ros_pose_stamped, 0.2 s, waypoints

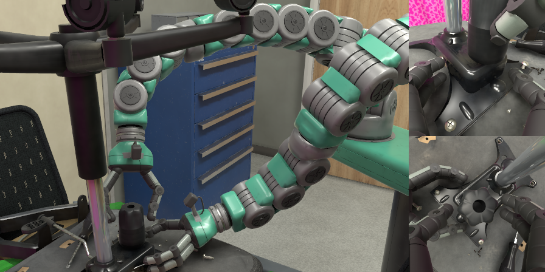R 819 -70 838, 18 48 -86, 98 -12 14, 65, tips 0 -42 146, 12 40 147, -12 40 147. L 793 -48 762, 95 -14 -29, -15 -99 0, 87, tips 0 53 145, 12 -51 146, -12 -51 146. Camera 1036 697 1281, -42 -85 -33, -90 44 1
right_pose: {position: {x: 0.8190, y: -0.0696, z: 0.8379}, orientation: {x: -0.710, y: -0.652, z: -0.237, w: 0.121}}
right_gripper: {position: 0.0653}
right_thumb: {thumb_x: 0.0000, thumb_y: -0.0420, thumb_z: 0.1455}
right_index: {index_x: 0.0115, index_y: 0.0404, index_z: 0.1466}
right_middle: {middle_x: -0.0115, middle_y: 0.0404, middle_z: 0.1466}
left_pose: {position: {x: 0.7930, y: -0.0477, z: 0.7622}, orientation: {x: 0.801, y: -0.058, z: 0.594, w: 0.045}}
left_gripper: {position: 0.0871}
left_thumb: {thumb_x: 0.0000, thumb_y: 0.0530, thumb_z: 0.1453}
left_index: {index_x: 0.0115, index_y: -0.0512, index_z: 0.1463}
left_middle: {middle_x: -0.0115, middle_y: -0.0512, middle_z: 0.1463}

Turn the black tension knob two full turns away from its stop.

right_pose: {position: {x: 0.8188, y: -0.0676, z: 0.8374}, orientation: {x: -0.707, y: -0.655, z: -0.237, w: 0.125}}
right_gripper: {position: 0.0659}
right_thumb: {thumb_x: 0.0000, thumb_y: -0.0423, thumb_z: 0.1447}
right_index: {index_x: 0.0115, index_y: 0.0412, index_z: 0.1459}
right_middle: {middle_x: -0.0115, middle_y: 0.0412, middle_z: 0.1459}
left_pose: {position: {x: 0.7939, y: -0.0475, z: 0.7635}, orientation: {x: 0.800, y: -0.063, z: 0.595, w: 0.044}}
left_gripper: {position: 0.0880}
left_thumb: {thumb_x: 0.0000, thumb_y: 0.0536, thumb_z: 0.1449}
left_index: {index_x: 0.0115, index_y: -0.0518, index_z: 0.1462}
left_middle: {middle_x: -0.0115, middle_y: -0.0518, middle_z: 0.1462}
